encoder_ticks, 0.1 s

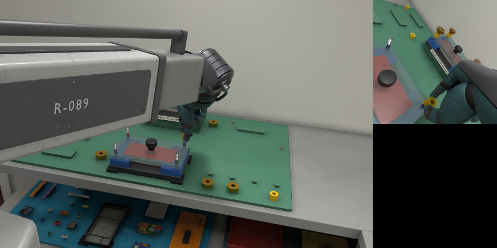R joints 36 78 105 32 -55 -60, 618 -305 89, 0 0 -100, 98 17 0, 0, tips 15 35 122, 16 62 122, 7 32 74, -8 29 67, -17 31 59. Torso joints 710. Base. Camera -166 -246 536, 88 -7 -47, -5 -100 5
2461,2936,105,2413,1423,1369,0,15,35,122,16,62,122,7,32,74,-8,29,67,-17,31,59,710,0,0,2048

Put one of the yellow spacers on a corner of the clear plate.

2461,2930,107,2415,1428,1365,0,17,43,120,17,56,121,7,32,73,-8,29,64,-16,31,60,710,0,0,2048
